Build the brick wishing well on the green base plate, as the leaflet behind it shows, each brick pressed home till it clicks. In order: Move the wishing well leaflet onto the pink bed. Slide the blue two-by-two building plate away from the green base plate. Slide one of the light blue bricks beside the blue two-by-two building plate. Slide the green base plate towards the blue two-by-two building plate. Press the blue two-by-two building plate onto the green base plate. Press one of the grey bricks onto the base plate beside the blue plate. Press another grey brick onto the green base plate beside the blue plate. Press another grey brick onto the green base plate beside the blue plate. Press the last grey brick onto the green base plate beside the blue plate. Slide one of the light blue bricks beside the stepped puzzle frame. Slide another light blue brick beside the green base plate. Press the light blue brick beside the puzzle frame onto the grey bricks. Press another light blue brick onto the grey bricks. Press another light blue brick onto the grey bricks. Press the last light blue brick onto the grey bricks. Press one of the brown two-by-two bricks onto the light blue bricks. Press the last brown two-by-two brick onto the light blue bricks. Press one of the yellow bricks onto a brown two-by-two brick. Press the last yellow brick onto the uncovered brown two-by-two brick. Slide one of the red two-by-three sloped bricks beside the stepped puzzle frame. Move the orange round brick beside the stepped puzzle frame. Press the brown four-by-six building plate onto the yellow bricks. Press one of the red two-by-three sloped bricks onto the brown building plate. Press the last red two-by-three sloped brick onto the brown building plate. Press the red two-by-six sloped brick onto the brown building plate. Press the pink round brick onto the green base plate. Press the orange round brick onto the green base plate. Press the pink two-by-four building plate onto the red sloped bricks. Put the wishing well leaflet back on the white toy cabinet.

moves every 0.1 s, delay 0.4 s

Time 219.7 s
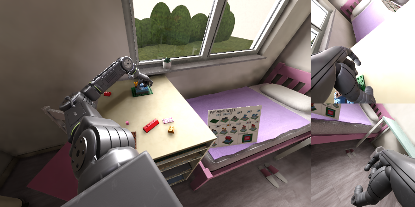C542 R642604185500600500573500568022t514515590i513563592m505537562r492534555l482533550e569564120 L483595394501600500410501457033t513492592i513429593m505464562r491465553l482466547e421573328 E555541

L529506451499537500500r500500501l501500501
L529508451500537500500
L531510450500536500500
L531512449500536499500l500500501
L532516447499535499500
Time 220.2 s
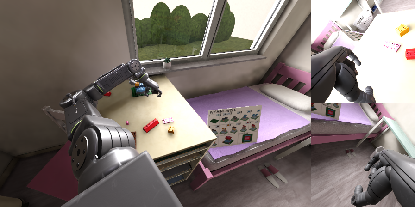C542 R642604185500600500573500568022t514515590i513563592m505537562r492534555l482533550e569564120 L497596371501600500401501515033t513492592i513429593m505464562r491466555l481467549e422571329 E555541

L532520447499534499500
L531524448499531500500
L529528452499527500500
L522528461499521499500
L515524472499515499500
